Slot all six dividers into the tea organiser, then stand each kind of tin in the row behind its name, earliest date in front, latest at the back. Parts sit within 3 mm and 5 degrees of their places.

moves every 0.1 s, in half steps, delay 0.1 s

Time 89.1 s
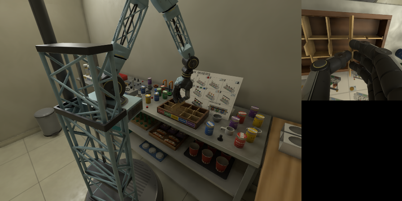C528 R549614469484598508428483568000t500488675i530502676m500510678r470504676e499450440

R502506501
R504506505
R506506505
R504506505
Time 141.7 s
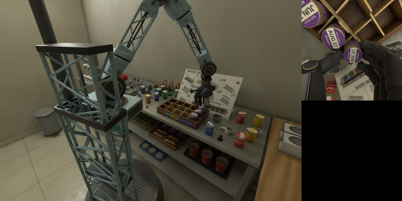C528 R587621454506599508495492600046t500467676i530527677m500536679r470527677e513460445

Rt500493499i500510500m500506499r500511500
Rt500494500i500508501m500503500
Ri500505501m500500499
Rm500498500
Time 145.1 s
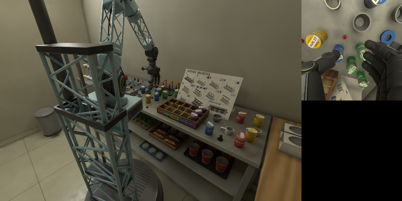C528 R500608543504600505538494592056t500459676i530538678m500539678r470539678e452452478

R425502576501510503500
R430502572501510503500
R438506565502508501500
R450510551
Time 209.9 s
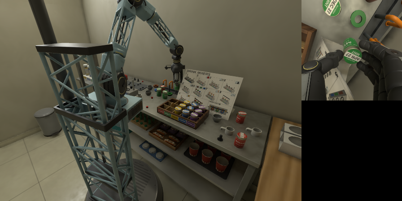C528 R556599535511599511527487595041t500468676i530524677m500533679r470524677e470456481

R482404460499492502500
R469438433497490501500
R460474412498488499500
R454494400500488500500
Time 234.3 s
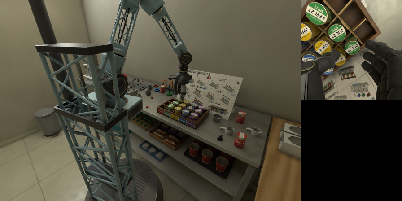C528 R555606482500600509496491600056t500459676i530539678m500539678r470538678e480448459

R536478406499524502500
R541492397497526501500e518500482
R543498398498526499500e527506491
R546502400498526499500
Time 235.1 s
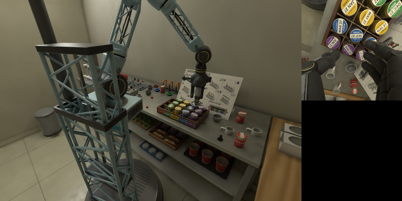C528 R576601442502600508533492594056t500459676i530539678m500539678r470538678e495452454

R601500457498528499500e570544525
R606500473498526499500e572548526
R609500484498526499500e570552525
R609500493501526498500e569556524
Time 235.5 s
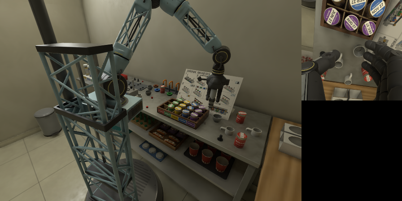C528 R598601434503600506551493586056t500459676i530539678m500539678r470538678e511462459

R608500499501526498500
R610500504498526499500
R609500506498526499500
R611500507501526498500
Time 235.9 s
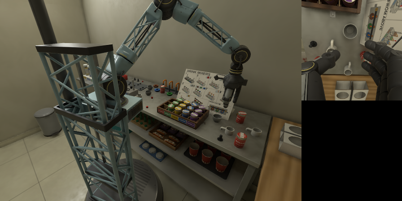C528 R622601434503600505567494574056t500459676i530539678m500539678r470538678e526476463

R601510504501524498500
R588528504501520498500e560568506
R563542505499512497500
R532548503499506497500
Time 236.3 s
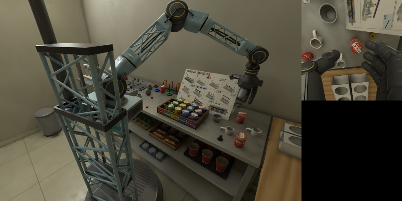C528 R642605435504600504578495562056t500459676i530539678m500539678r470538678e539491464

R511538501
hold
hold
hold
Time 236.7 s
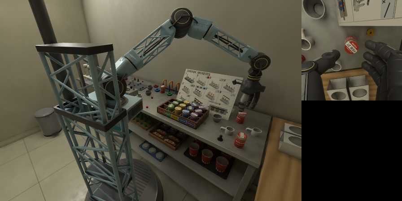C528 R645611435505600504579494561056t500459676i530539678m500539678r470538678e541494464

hold
R499522502
R499544502
R500552500
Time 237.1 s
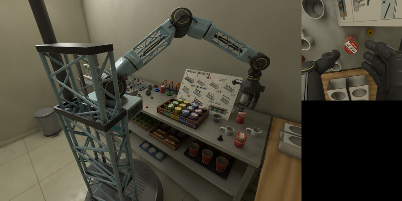C528 R645614435505600504579494561056t500459676i530539678m500539678r470538678e542495464

R500542500
R498532499e510518503
R500526500e507514504
R500516500e504508502
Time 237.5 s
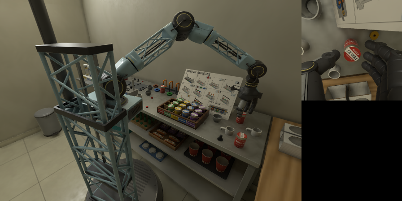C528 R645623435505600504579494561056t500459676i530539678m500539678r470538678e544499465

Re502502501
hold
hold
Rt500501500i500498500m500498500r500498500
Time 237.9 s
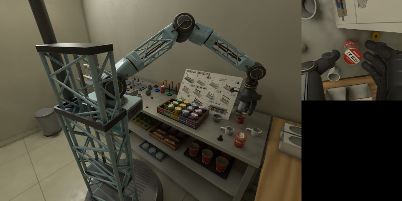C528 R645624435505600504579494561056t500459676i530539678m500539678r470538678e545500465

Rt500505500i500494500m500495500r500494500
Rt500508500i500491500m500491500r500491500
Rt500511500i500489500m500489500r500489500
Rt500510500i500495500m500495500r500494500
Rt500499500i500495500m500500499r500495500
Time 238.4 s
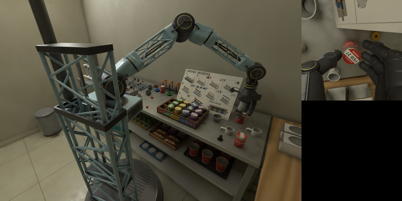C528 R645624435505600504579494561042t500466676i530529678m500532679r470528679e545499465

Rt500501500i500500499m500496499r500499500
Rt500504498i500498499m500493498r500498499
R500494500t500507498i500498499r500498499
R500472500
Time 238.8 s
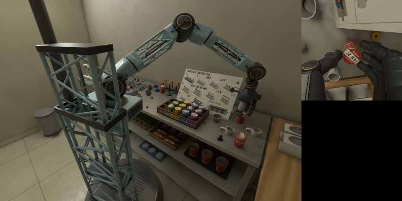C528 R645624435505600504579494561042t500467676i530527677m500532678r470525678e545499465

R500444500m500493499
R496416500t500506499e474460498
R487402503502498501500i500499500r500499500e464452500
R468402510500492500500
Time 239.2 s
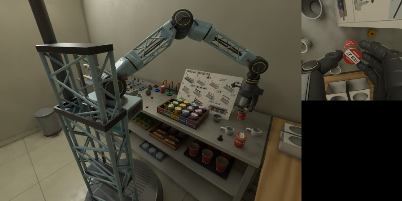C528 R644611435505600504579493561041t500468676i530525677m500533679r470524678e539491464

R445418515500486500500
R419450526500482500500
R402482529499478502500e427434512
R393500533499476502500e427440512
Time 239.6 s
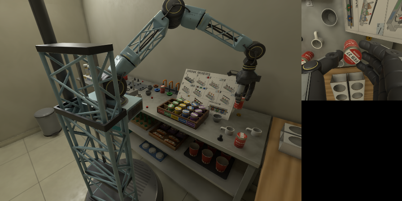C528 R631596439506600505572493569041t500468676i530524677m500533679r470524678e524476466

R393502533499474502500e426442505
R394500531499474502500e425444498
R394500531499474502500e425448493
R393500533501476503500e425450489
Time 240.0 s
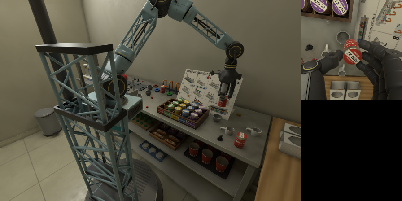C528 R608597446505600505557493582041t500468676i530524677m500533679r470524678e508463465

R393500533499476502500e427452485
R393500533499474502500e427454481
R393500533499474502500e427458476
R394500531499476502500e429460473
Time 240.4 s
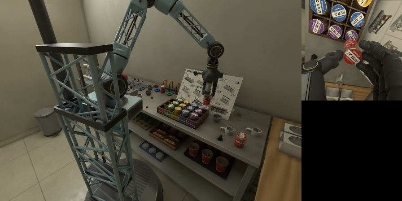C528 R585597453504600506541493591041t500468676i530524677m500533679r470524678e491453461

R394500531501476503500e430462469
R394500531501476503500t500506499i500499500m500491498r500499500e430466465
R394500531499476502500e431468458
R394498531500474500500e434470453
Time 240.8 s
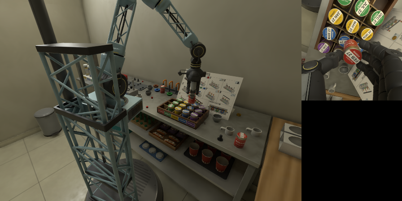C528 R562597460502600506524493597041t500468676i530524677m500533679r470523678e476446452

R396498532500474500500
R396500532499476502500
R397502531501476503500
R402504529501480503500
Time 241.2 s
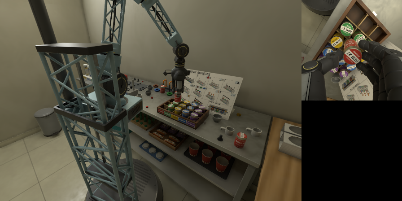C528 R540597467502600506505494600041t500468676i530524677m500533679r470523677e463440441

R413508525499484502500
R439520518499490502500
R462530512
R486522506
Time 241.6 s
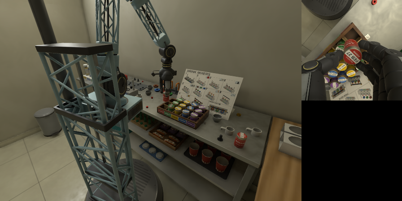C528 R523600471501600506495494600041t500469676i530524677m500533679r470523677e460439437

R496508500
hold
hold
R503526504502498501500
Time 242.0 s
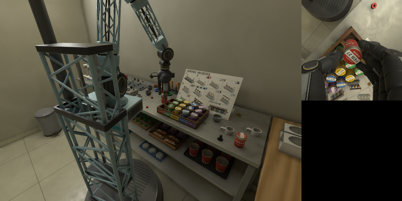C528 R522602472500600506495494600041t500469676i530524677m500533679r470523677e460439438

R504554505
R504566505502500501500
R502560501
R499548497503500499500
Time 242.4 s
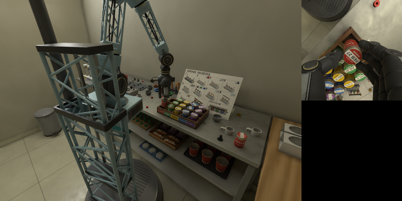C528 R523613473499600507495493600041t500469676i530524677m500533679r470523677e470444452

R500540500
R500530500
R500520500
R500510500
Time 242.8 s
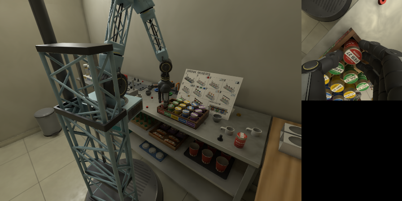C528 R523621472499600508495492600041t500469676i530524677m500533679r470523677e477447457

hold
hold
hold
Rt500504499m500493499
Rt500501500m500498500
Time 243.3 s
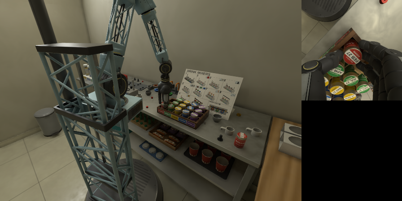C528 R523622472500600508495492600041t500469676i530524677m500533679r470523677e477447457

R499500502t500499500m500501500
Ri500501500r500501500
Rt500499500i500502500m500501500r500502500
Rt500499500
Rt500497500i500504500m500503500r500504500
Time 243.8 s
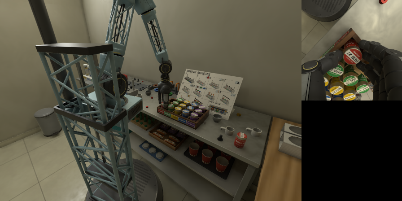C528 R523622473500600508495492600045t500467676i530525677m500535679r470524678e477447457

Rt500492499i500509500m500506499r500509500
Rt500492500i500512501m500507500r500513501
Rt500495500m500504500
Rm500500499
Ri500503500m500498499r500503500
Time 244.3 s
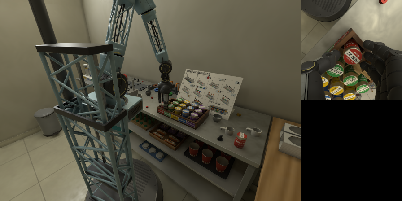C528 R523622473500600508495492600058t500460676i530536678m500541679r470536678e477447457

hold
Rm500499500
R499500502
hold
R501496503
R501472503
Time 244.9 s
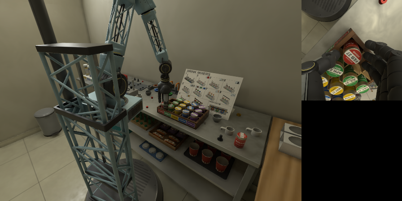C528 R523622473500600508495492600055t500460676i530539678m500539678r470538678e477447457

R500446509e442478473
R500438536500492500500
R503448569499484502500
R507466591497474505500
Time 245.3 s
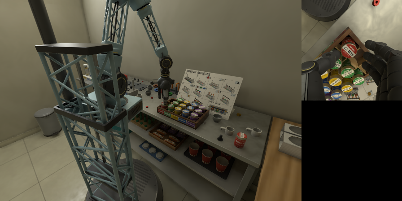C528 R523611478499600508491491599055t500460676i530539678m500539678r470538678e466443452

R506484602496468507500
R506494606499466506500
R505498608499466506500
R505498606499464506500e511528566
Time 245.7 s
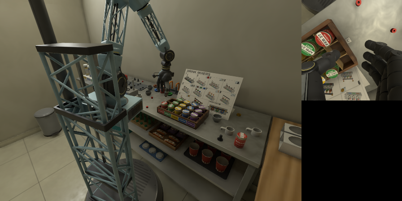C528 R524608500493600505469493595055t500460676i530539678m500539678r470538678e468447464

R504500607497464505500
R505500606497466505500
R507500605498466504500
R506500606498466504500
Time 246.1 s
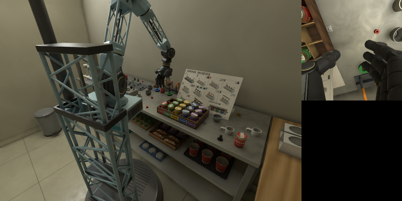C528 R525608523488599500445494583055t500460676i530539678m500539678r470538678e470454478

R504500607497466505500e511542562
R505500606497466505500e510544564
R505502604498466504500
R505504597496470503500
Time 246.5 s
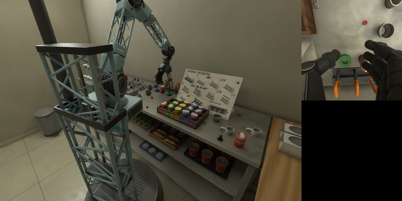C528 R526608546486599493426494567055t500460676i530539678m500539678r470538678e473464492

R504506585496476503500
R501512568499484502500
R501514546502492501500
R502510523
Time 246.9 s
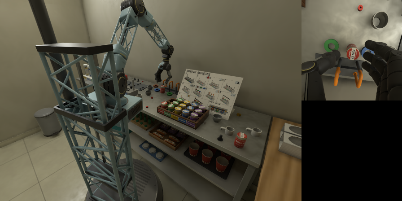C528 R526610562485598488416494554055t500460676i530539678m500539678r470538678e475472501

R501504507
hold
hold
R502522501
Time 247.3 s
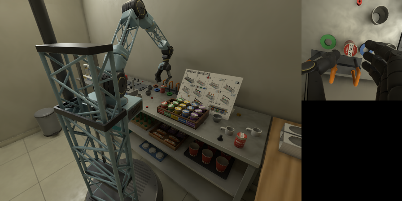C528 R527611564485598489416493554055t500460676i530539678m500539678r470538678e476473502

R503542499e503520521
R503550499e502524523
R500544500e506520519
R500534500e507516513
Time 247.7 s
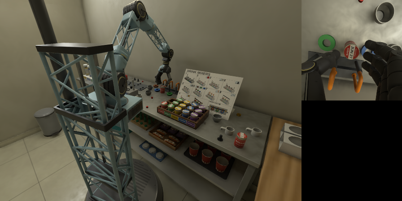C528 R527619564485598489416493554055t500460676i530539678m500539678r470538678e477478506

R500528500e506512510
R500514500e502508505
Re499502502
hold
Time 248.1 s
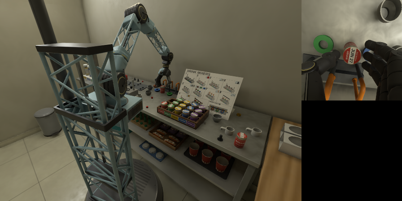C528 R527624564485598489416493554055t500460676i530539678m500539678r470538678e478479507

R500500500
Rt500502500i500498500m500498500r500498500
Rt500505500i500495500m500495500r500494500
Rt500509500i500492500m500492500r500491500
Rt500511500i500490500m500490500r500489500
Rt500505500i500490500m500490500r500494500
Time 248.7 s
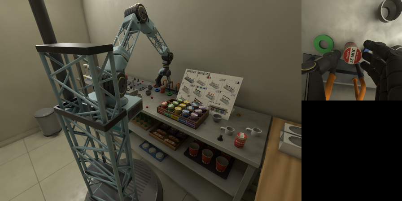C528 R527624564485598489416493554044t500465676i530533678m500533678r470532678e478479507

Rt500499500i500495500m500501500r500494500
Rt500502499i500501500m500498499r500499499
Rt500506499i500501500m500497499r500498500
Rt500509498i500499499m500495499r500498499
Rt500509498
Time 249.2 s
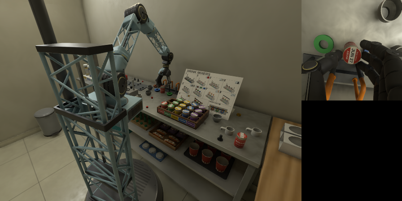C528 R527624564485598489416493554042t500467676i530528678m500533678r470526678e478479507

R500496500i500498499m500493498r500498499
R500474500
R499444497
R500416491
